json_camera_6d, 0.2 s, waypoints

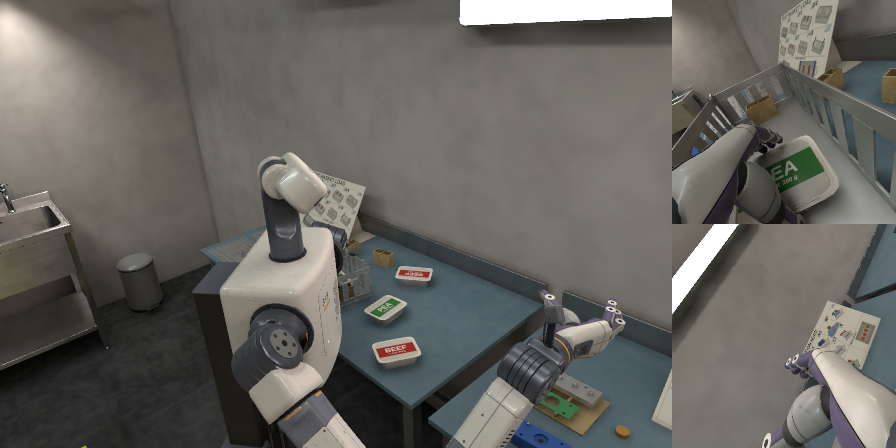R 447 142 886, 23 -47 85, 97 14 -19, 96, tips 15 -12 123, 21 106 124, 4 106 125, -13 107 122, -28 104 102. L -11 221 1888, 24 72 65, 46 50 -73, 96, tips 15 15 122, 21 -108 123, 4 -110 124, -13 -108 121, -28 -105 101. Base. Camera 1013, -9 -91 -41
{"right": {"position": [0.447, 0.142, 0.886], "rotation": [0.027, -0.872, -0.488, 0.972, 0.137, -0.192], "gripper": 0.096, "thumb": [0.015, -0.012, 0.123], "index": [0.021, 0.106, 0.124], "middle": [0.004, 0.106, 0.125], "ring": [-0.013, 0.107, 0.122], "little": [-0.028, 0.104, 0.102]}, "left": {"position": [-0.011, 0.221, 1.888], "rotation": [0.854, -0.475, 0.212, 0.461, 0.500, -0.733], "gripper": 0.096, "thumb": [0.015, 0.015, 0.122], "index": [0.021, -0.108, 0.123], "middle": [0.004, -0.110, 0.124], "ring": [-0.013, -0.108, 0.121], "little": [-0.028, -0.105, 0.101]}, "base": [0.000, 0.000, 0.000]}

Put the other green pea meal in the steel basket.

{"right": {"position": [0.447, 0.141, 0.886], "rotation": [0.027, -0.873, -0.487, 0.972, 0.137, -0.192], "gripper": 0.096, "thumb": [0.015, -0.012, 0.123], "index": [0.021, 0.106, 0.124], "middle": [0.004, 0.106, 0.125], "ring": [-0.013, 0.107, 0.122], "little": [-0.028, 0.104, 0.102]}, "left": {"position": [-0.011, 0.217, 1.886], "rotation": [0.854, -0.475, 0.213, 0.461, 0.500, -0.733], "gripper": 0.096, "thumb": [0.016, 0.017, 0.121], "index": [0.021, -0.110, 0.122], "middle": [0.004, -0.111, 0.123], "ring": [-0.012, -0.111, 0.119], "little": [-0.028, -0.108, 0.099]}, "base": [0.000, 0.000, 0.000]}
